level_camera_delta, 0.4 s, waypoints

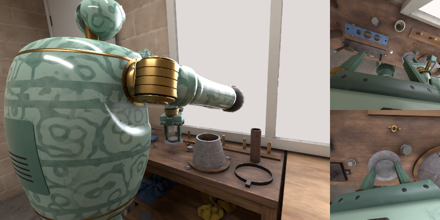R 20 298 794, 0 100 2, 92 1 -39, 53. L -97 88 960, 0 100 0, 84 0 -55, 110. Base. Camera 371, -1 19 98, 100 7 0

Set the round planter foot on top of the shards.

R575412425499500500490 L500500500 B500500500
